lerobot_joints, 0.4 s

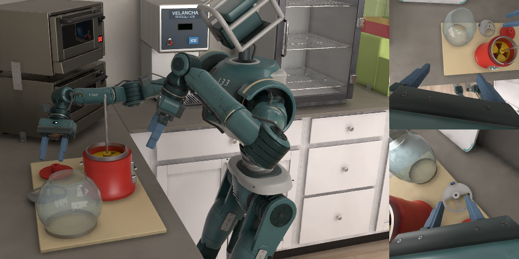R joints 72 21 -59 62 -95 67 -33, 648 -55 1031, 27 59 -76, 90 -43 -1, 50. L joints 91 67 -55 127 -87 100 45, 397 253 1192, 41 -11 -90, -25 -97 0, 110. Torso joints 448. Base. Camera 692 1490 1672, -30 -89 -34, -95 31 2
{"right_j1.pos": 71.5, "right_j2.pos": 20.9, "right_j3.pos": -59.3, "right_j4.pos": 61.5, "right_j5.pos": -95.2, "right_j6.pos": 67.4, "right_j7.pos": -33.2, "right_grip.pos": 45, "left_j1.pos": 90.6, "left_j2.pos": 67.0, "left_j3.pos": -55.4, "left_j4.pos": 127.1, "left_j5.pos": -86.6, "left_j6.pos": 100.1, "left_j7.pos": 44.7, "left_grip.pos": 100, "t1.pos": 448.2, "forward.pos": 0.0, "left.pos": 0.0, "turn_left.pos": 0.0}

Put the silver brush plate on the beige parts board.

{"right_j1.pos": 70.0, "right_j2.pos": 13.5, "right_j3.pos": -60.9, "right_j4.pos": 51.4, "right_j5.pos": -96.8, "right_j6.pos": 62.3, "right_j7.pos": -37.4, "right_grip.pos": 45, "left_j1.pos": 90.5, "left_j2.pos": 67.0, "left_j3.pos": -55.4, "left_j4.pos": 127.1, "left_j5.pos": -86.6, "left_j6.pos": 100.1, "left_j7.pos": 44.7, "left_grip.pos": 100, "t1.pos": 448.3, "forward.pos": 0.0, "left.pos": 0.0, "turn_left.pos": 0.0}
